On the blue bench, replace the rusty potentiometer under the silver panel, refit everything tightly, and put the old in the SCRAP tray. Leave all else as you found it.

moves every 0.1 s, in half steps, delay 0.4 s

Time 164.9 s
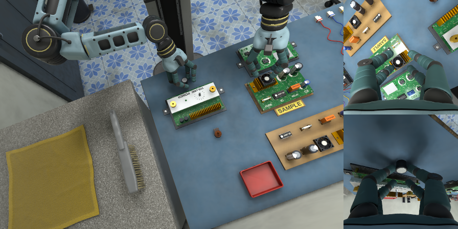C569 R490660338536586465570500571021t519483631i519520632m481517631r481483631e397598341 L550636329507593463403516520028t519522631i519478631m481478631r481522631e600589403

R507414492501500502500i500483493 L486498498488416532500
R525424466i500483494r500505498 L485498500482414532500
R545446440e538466484 L488498498480416532500
R558472425 L489498497481420528500
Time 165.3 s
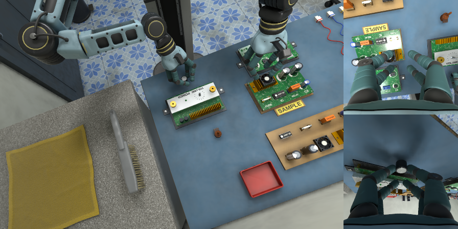C569 R490654338536586465570500571018t519484630i519519631m481508628r481493627e397594340 L548635329504596472404495471028t519522631i519478631m481478631r481522631e598590400

R558490424 L490500497482428526500
R546502438 L490498497485440521500
R532508455 L492498500489454516500
R518506476 L494498500493474508500
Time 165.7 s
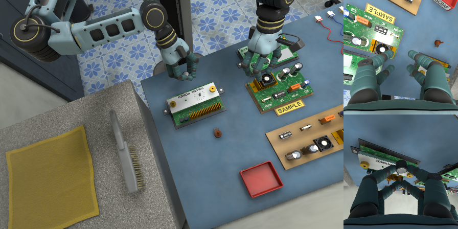C569 R494643333535587466570500571018t519484630i519519631m481507627r481494627e400589338 L546635329502594465429477434028t519522631i519478631m481478631r481522631e599591401

hold
hold
hold
L498498501500500500500
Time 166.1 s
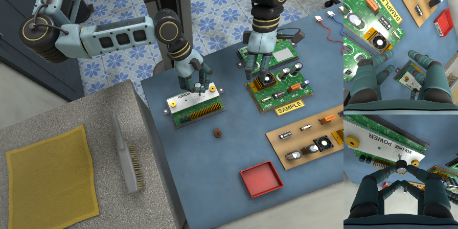C569 R503643321535587466570500571018t519484630i519519631m481507627r481494627e408589336 L545635327505590457465462415028t519522631i519478631m481478631r481522631e598593401

R498502501499500498500
R496510499501500496500
R496520499502500492500
R496522499
R496522501
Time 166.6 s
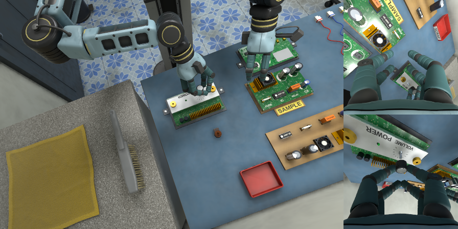C569 R504643320535587466570500571018t519484630i519519631m481507627r481494627e408589336 L544635327506590457467461414028t519522631i519478631m481478631r481522631e598593401

R498520501501500498500
R498518501
R498512501
R498506501
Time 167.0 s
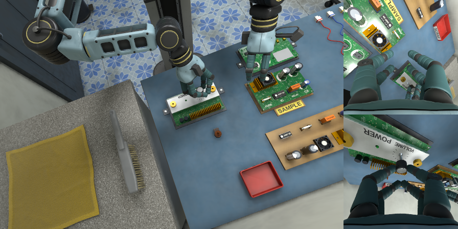C569 R504646319538586466570497571018t519484630i519519631m481507627r481494627e407591336 L544635327506590457467461414028t519522631i519478631m481478631r481522631e598593401

hold
hold
hold
Rt500519492i500470486m500483491r500516491
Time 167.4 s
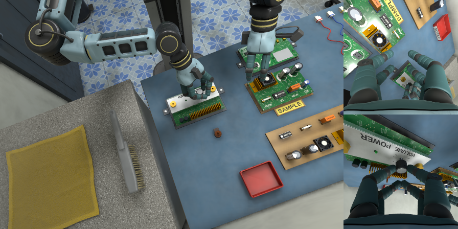C569 R503649319539586467570496571018t519484630i519519631m481507627r481494627e406593337 L544635327506590457467461414028t519522631i519478631m481478631r481522631e598593401

R499500502t500529483i500457471m500470477r500529477
R499502502t500532480i500453465m500467472r500533472
R498502501t500531482i500454466m500468474r500532474
R498502501t500527484i500456469m500471477r500529477
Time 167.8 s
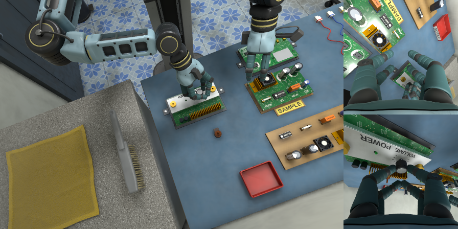C569 R503649319539586467570496571018t519485630i519519631m481506627r481495627e406593337 L544635327506590457467461414028t519522631i519478631m481478631r481522631e598593401

R498504501t500522490i500462478m500477485r500523485
R499506502t500516493i500469485m500484491r500516491
R499508502t500514495i500473488m500488494r500512494
R499514502t500517492i500469484m500483490r500517490
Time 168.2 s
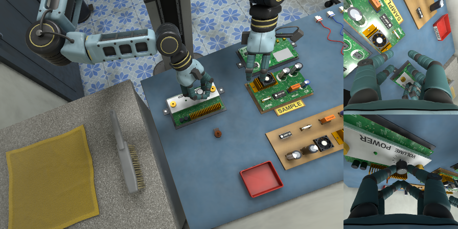C569 R503650319539586467570496571015t519487629i519518631m481505627r481496626e406593337 L544635327506590457467461414028t519522631i519478631m481478631r481522631e598593401

R498516501t500521490i500465480m500479486r500521486e506500500
R498520501t500523488i500461477m500475483r500525483
R498522499t500526486i500458472m500472479r500528479
R499520502t500529484i500455468m500469475r500531475
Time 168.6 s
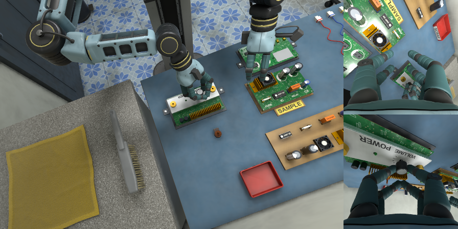C569 R503650319539586466570496571016t518486630i519518631m481506627r481495627e406593337 L544635327506590457467461414028t519522631i519478631m481478631r481522631e598593401

R499522502t501531481i500453464m500466471r500533471
hold
hold
R499518502 L500500500
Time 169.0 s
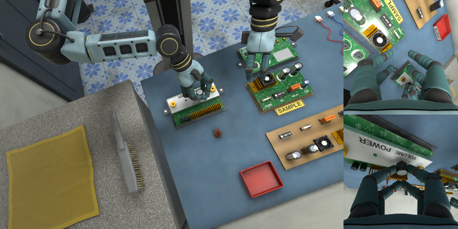C569 R503651319539586467570496571015t518487629i519518631m481505627r481496627e406593337 L544635328506590457467461414028t519522631i519478631m481478631r481522631e598593401

R499516502t500531481i500452463m500466470r500534470
R499512502
R499510502
R499508502
R499506502
R499504502
hold
R499504502
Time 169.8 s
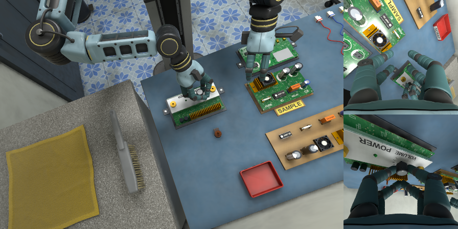C569 R503651319538586467570496571015t518487629i519518631m481505627r481496627e406593337 L544635327506590457467461414028t519522631i519478631m481478631r481522631e598593401

hold
hold
R499500502i500453464m500466471r500533471
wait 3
R499498502
hold
Rm500467471r500532471
Rm500468471r500531471
R498500501t500523488i500463478m500476481r500523481
R499502502t500507497i500488496m500494496r500505496
R499504502t500499500i500501500m500505500r500495500
Rt500497500i500503500m500507501r500493501
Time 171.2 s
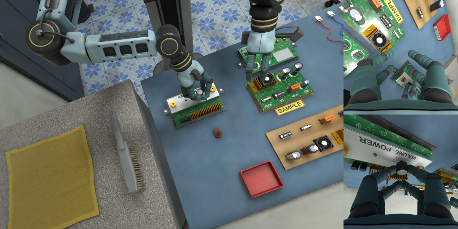C569 R503651319539586467570496571016t518487629i519519631m481506627r481495626e406593337 L544635327506590457467461414028t519522631i519478631m481478631r481522631e598593401

Rt500495500i500505500m500510501r500490501
Rt500491501i500507500m500514503r500485503
R499492502t500491501i500505500m500513503r500487503 L496500499499496502500
R499470502498500501500t501496501i500501500r500490503 L486500485503482509500
R492448500494500505500i500498500m500505502 L472502467507466517500
R465440492495502509500i500498500 L458502446511446526500
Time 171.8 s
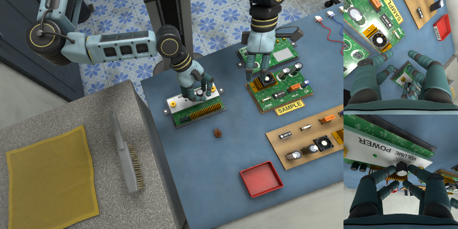C569 R503651319538586467570496571027t518481630i519524631m481515628r481485628e406593337 L544635327506590457467461414028t519522631i519478631m481478631r481522631e598593401

R432442482494504513500t500500501 L448504430515432534500
R401456475495504515500e433462515 L440504422516422538500
R382468469495504517500e420464524 L435504418517416543500
R374478467497504518500 L436504420510414543500
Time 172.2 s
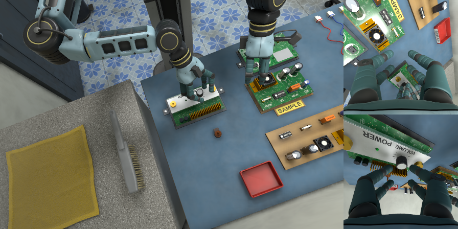C569 R502644319536586465570500571032t519477630i519525631m481524631r481476630e406590336 L541636322505592461486462409028t519522631i519478631m481478631r481522631e595595394

R372482466497504518500m500499500r500500501 L438504421503414545500
R374482467497504518500 L443506425491414543500
R374482467497504518500 L447508426482414545500
R380482468497504518500 L450510429479414544500
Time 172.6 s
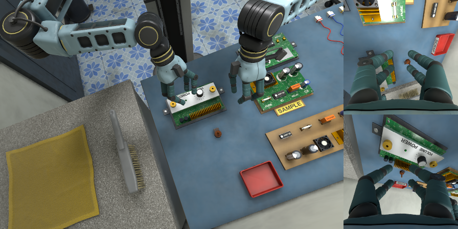C569 R486638314529588462572507569032t519476631i519524631m481525631r481476630e396585339 L532637310499596471533473409028t519522631i519478631m481478631r481522631e586598382

R388484469497504516500 L453512434477416541500
R409488475498504514500e455488539 L460520444480428534500
R432490482 L471530458484446526500
R461494490498502506500 L483540474489468516500
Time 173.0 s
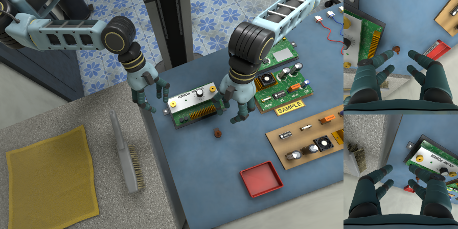C569 R462635307518589459572517567032t519476631i519524631m481524631r481476631e378582349 L520638295490592463583487445028t519522631i519478631m481478631r481522631e574604373

L493544488
L497532495
L500516500498500501500
hold
